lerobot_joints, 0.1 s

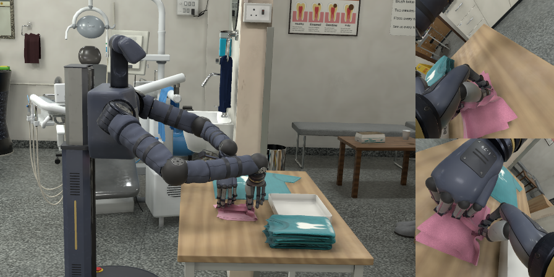R joints 58 40 -58 74 97 -75 -64, 575 -193 35, 0 0 -100, 6 100 0, 0, tips 17 39 125, 23 52 126, 8 52 127, -12 47 121, -28 49 109. L joints 72 2 -88 75 88 -52 -26, 467 -181 34, 0 0 -100, 7 100 0, 0, tips 16 -42 125, 23 -52 126, 8 -51 127, -13 -48 122, -27 -49 109. Torso joints 556. Base. Camera 377 -2135 705, 1 98 -21, 100 -1 3
{"right_j1.pos": 57.8, "right_j2.pos": 39.7, "right_j3.pos": -57.9, "right_j4.pos": 73.9, "right_j5.pos": 96.9, "right_j6.pos": -74.6, "right_j7.pos": -63.6, "right_grip.pos": 0, "right_thumb_x.pos": 16.9, "right_thumb_y.pos": 38.8, "right_thumb_z.pos": 125.1, "right_index_x.pos": 22.7, "right_index_y.pos": 51.6, "right_index_z.pos": 126.1, "right_middle_x.pos": 8.5, "right_middle_y.pos": 51.6, "right_middle_z.pos": 126.9, "right_ring_x.pos": -12.4, "right_ring_y.pos": 46.7, "right_ring_z.pos": 121.4, "right_little_x.pos": -27.8, "right_little_y.pos": 49.0, "right_little_z.pos": 109.1, "left_j1.pos": 71.8, "left_j2.pos": 1.5, "left_j3.pos": -88.3, "left_j4.pos": 74.9, "left_j5.pos": 87.5, "left_j6.pos": -52.0, "left_j7.pos": -26.0, "left_grip.pos": 0, "left_thumb_x.pos": 15.9, "left_thumb_y.pos": -42.0, "left_thumb_z.pos": 124.6, "left_index_x.pos": 23.2, "left_index_y.pos": -52.5, "left_index_z.pos": 126.3, "left_middle_x.pos": 7.6, "left_middle_y.pos": -51.4, "left_middle_z.pos": 126.8, "left_ring_x.pos": -12.7, "left_ring_y.pos": -47.7, "left_ring_z.pos": 122.0, "left_little_x.pos": -27.3, "left_little_y.pos": -49.0, "left_little_z.pos": 109.0, "t1.pos": 556.4, "forward.pos": 0.0, "left.pos": 0.0, "turn_left.pos": 0.0}

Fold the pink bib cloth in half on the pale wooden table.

{"right_j1.pos": 57.3, "right_j2.pos": 39.5, "right_j3.pos": -57.9, "right_j4.pos": 73.6, "right_j5.pos": 96.7, "right_j6.pos": -74.0, "right_j7.pos": -64.2, "right_grip.pos": 0, "right_thumb_x.pos": 19.7, "right_thumb_y.pos": 77.2, "right_thumb_z.pos": 104.5, "right_index_x.pos": 18.2, "right_index_y.pos": 28.7, "right_index_z.pos": 114.8, "right_middle_x.pos": 4.9, "right_middle_y.pos": 38.7, "right_middle_z.pos": 119.6, "right_ring_x.pos": -12.4, "right_ring_y.pos": 46.6, "right_ring_z.pos": 121.4, "right_little_x.pos": -27.7, "right_little_y.pos": 48.7, "right_little_z.pos": 109.1, "left_j1.pos": 71.1, "left_j2.pos": 1.6, "left_j3.pos": -88.6, "left_j4.pos": 74.7, "left_j5.pos": 87.1, "left_j6.pos": -51.5, "left_j7.pos": -26.2, "left_grip.pos": 0, "left_thumb_x.pos": 19.6, "left_thumb_y.pos": -78.7, "left_thumb_z.pos": 104.2, "left_index_x.pos": 18.8, "left_index_y.pos": -30.9, "left_index_z.pos": 115.6, "left_middle_x.pos": 4.8, "left_middle_y.pos": -37.3, "left_middle_z.pos": 119.4, "left_ring_x.pos": -12.4, "left_ring_y.pos": -47.3, "left_ring_z.pos": 121.5, "left_little_x.pos": -27.3, "left_little_y.pos": -49.0, "left_little_z.pos": 108.9, "t1.pos": 556.4, "forward.pos": 0.0, "left.pos": 0.0, "turn_left.pos": 0.0}
